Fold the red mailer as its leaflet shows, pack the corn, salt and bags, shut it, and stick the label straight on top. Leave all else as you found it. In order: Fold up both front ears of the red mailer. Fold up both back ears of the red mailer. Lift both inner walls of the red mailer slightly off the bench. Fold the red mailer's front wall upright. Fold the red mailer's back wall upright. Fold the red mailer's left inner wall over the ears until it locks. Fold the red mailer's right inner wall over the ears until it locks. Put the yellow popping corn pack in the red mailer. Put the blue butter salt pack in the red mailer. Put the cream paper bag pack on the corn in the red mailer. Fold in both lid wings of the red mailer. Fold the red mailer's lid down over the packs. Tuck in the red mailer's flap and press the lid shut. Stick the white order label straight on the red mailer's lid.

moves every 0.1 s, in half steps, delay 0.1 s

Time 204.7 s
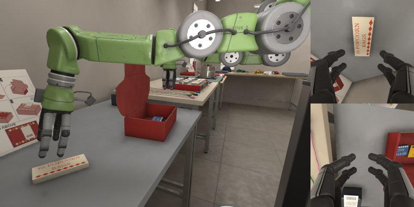C516 R521542482500600499471499404028t519478646i518522647m482522646r482478646e591500458 L435558347479597485557500418079t518548647i518452647m482453647r482548647e525492354

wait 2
L505496502
hold
L503498501
hold
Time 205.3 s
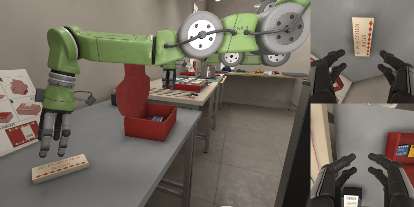C516 R521542482500600499470499404028t519478646i518522647m482522646r482478646e591500458 L435558347479597485557500418079t518548647i518452647m482453647r482548647e526492354

hold
L504530498
L504558498
L504564498
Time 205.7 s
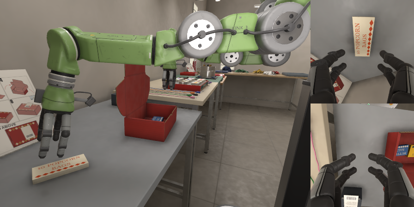C516 R521542482500600499470499405028t519478646i518522647m482522646r482478646e591500458 L435560347479597485557500418079t518548647i518452647m482453647r482548647e525492354

L502552499
L503538501
L503524501
L504512500
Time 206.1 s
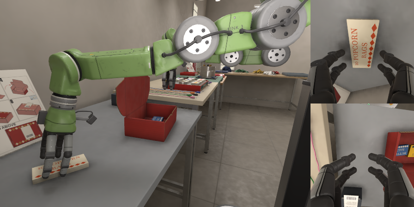C516 R521542482500600499470499405028t519478646i518522647m482522646r482478646e591500458 L435573347479597485557500418079t518548647i518452647m482453647r482548647e523494354

hold
hold
Lt500497500i500502500m500502500r500497500
Lt500492500i500508500m500508500r500492500
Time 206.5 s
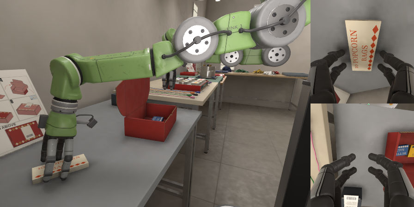C516 R521542482500600499470499405028t519478646i518522647m482522646r482478646e591500458 L435574347479597485557500418079t518547647i518453647m482453647r482547647e523494354

Lt500488500i500512500m500511500r500488500
Lt500490500i500512500m500512500r500488500
Lt500490500i500512500m500511500r500489500
Lt500496499i500506499m500506499r500494499
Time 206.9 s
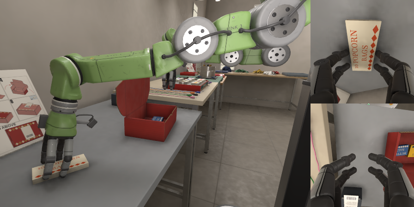C516 R521542482500600499470499405028t519478646i518522647m482522646r482478646e591500458 L435574347479597485557500418056t518536647i518464647m482464647r482536647e523494354

Lt500492498i500511498m500511498r500490498
Lt500489497i500516496m500514496r500486496
Lr500488498
Lt500487497i500518496m500510498r500489498
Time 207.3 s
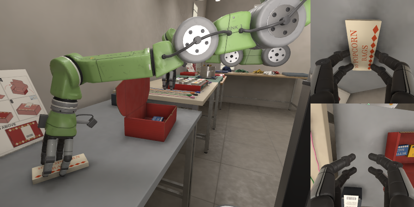C516 R521542482500600499470499405028t519478646i518522647m482522646r482478646e591500458 L435574347479597485557500418050t518533646i518467646m482471645r482528645e523495354

hold
hold
Re494514501 L504470500
L508444503
L530440519500494500500
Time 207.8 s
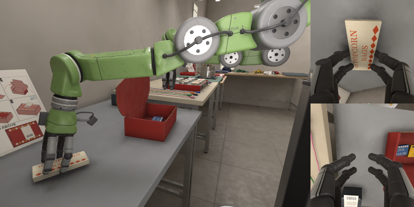C516 R521542482500600499470499404028t519478646i518522647m482522646r482478646e591501458 L435571347479597485557500418050t518533646i518467646m482471646r482528646e524494354

L565458537500488500500
L586468550500482500500
L592470555500480500500
L593472557499480498500
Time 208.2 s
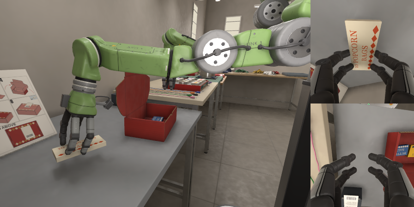C516 R521542482500600499470499405028t519478646i518522647m482522646r482478646e591502458 L448562355480596483565501424050t518533646i518467646m482471646r482528646e536500357

L593476557499480498500e566520521
L593476557499480498500e565520519
L593476557501480497500
L592474555501480497500
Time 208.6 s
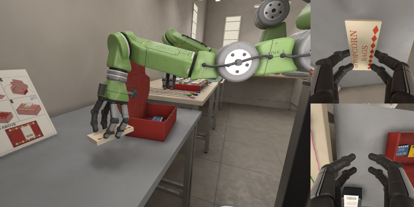C516 R521542483500600499470499404028t519478646i518522647m482522646r482478646e591502458 L468557367482596480575500434050t518533646i518467646m482471646r482528646e552505361

L594474554499480498500
L593474557499480498500
L593476557501480497500
L591476558501480497500e546494506
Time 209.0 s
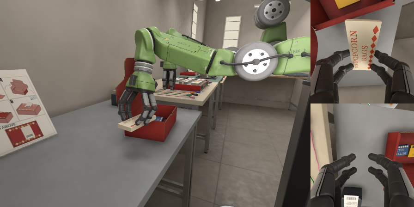C516 R521542483500600499470499404028t519478646i518522647m482522646r482478646e591502458 L488551379485596478583500445050t518533646i518467646m482471646r482528646e566505364

L583480559501480497500e534502511
L545494576501480497500e498494529
L504508597500478500500e462480552
L483516608500478500500e446472566
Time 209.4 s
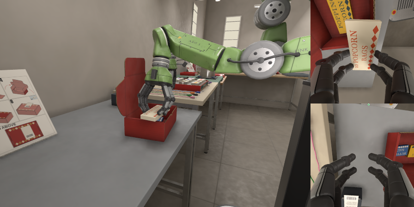C516 R521541482500600499470499405028t519478646i518522647m482522646r482478646e590502458 L501549394489596476590500457050t518533646i518467646m482471646r482528646e572504367

L481520605502482499500
L485530585502486499500
L491544559503490501500
L497562528503494501500
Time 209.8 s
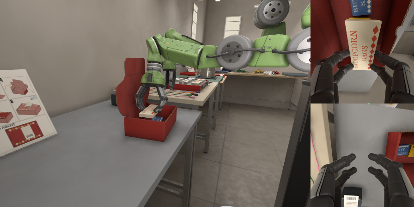C516 R521542483500600499470499404028t519478646i518522647m482522646r482478646e591502458 L497555414493596474595499469050t518533646i518467646m482471646r482528646e562499380

L501570506
L502558499
L501538497t500491499i500513498m500508499r500492499
L502518499t500497500i500504500m500503500r500497500
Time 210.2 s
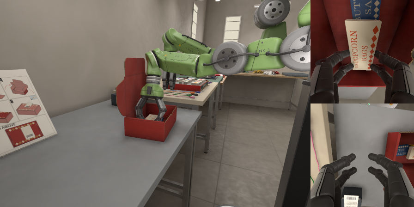C516 R521542483500600499470499405028t519478646i518522647m482522646r482478646e591502458 L496567416493596475596499471050t518533646i518467646m482471646r482528646e560503383

Lt500501500i500499500m500499500r500501500
Li500499500m500498500r500501500
L501500497t500502500i500498500m500497500r500503500
Lt500502500i500498500m500496500r500504500
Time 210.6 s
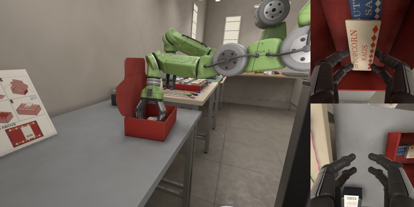C516 R521542483500600499470499405028t519478646i518522647m482522646r482478646e591502458 L496569416493596475596500471054t518535647i518464647m482471646r482528646e560504382

Lt500506500i500495500m500491500r500509500
Lt500507500i500494500m500490501r500513501
Lt500504500i500496500r500510501
Lm500495500r500505500
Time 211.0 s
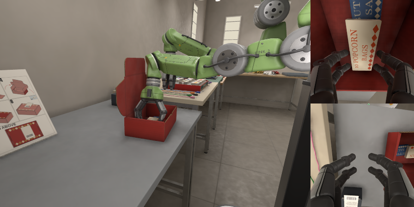C516 R521542483500600499470499405028t519478646i518522647m482522646r482478646e591502458 L496569416493597475596500471065t518541647i518460647m482462646r482539647e560505382

Lm500498500
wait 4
L501498497
hold
L501500497
hold
hold
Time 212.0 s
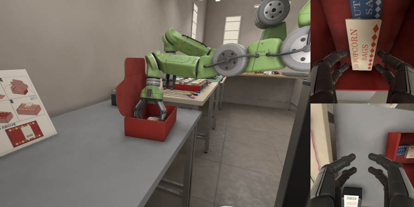C516 R521542483500600499470499405028t519478646i518522647m482522646r482478646e591502458 L496569416493597475596500471066t518541647i518459647m482459647r482541646e560505382

L502474499
L502448499
L501420497
R501496497503498501500 L501408497500502500500t500497500i500503500m500503500r500497500
